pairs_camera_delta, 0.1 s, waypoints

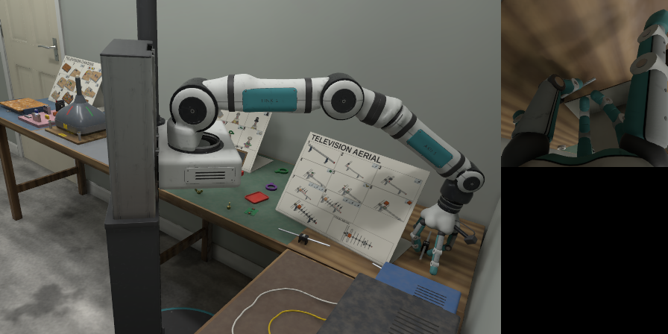R 510 239 1129, -22 85 47, -84 -42 36, 22, tips 0 -19 147, 110 -35 132, 11 15 146, -11 15 146, -111 -36 131. Base. Camera 676, 7 -91 -40

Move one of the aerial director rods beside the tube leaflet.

position x=-1 y=+8 z=+5 rotation rx=+0.0 ry=-0.4 rz=-0.1 grip=+1 thumb thumb_x=+0 thumb_y=+0 thumb_z=-1 index index_x=+3 index_y=-1 index_z=-4 middle middle_x=+0 middle_y=+0 middle_z=+0 ring ring_x=+0 ring_y=+0 ring_z=+0 little little_x=-2 little_y=-1 little_z=-2 | base forward=+0 left=+0 turn_left=+0.0
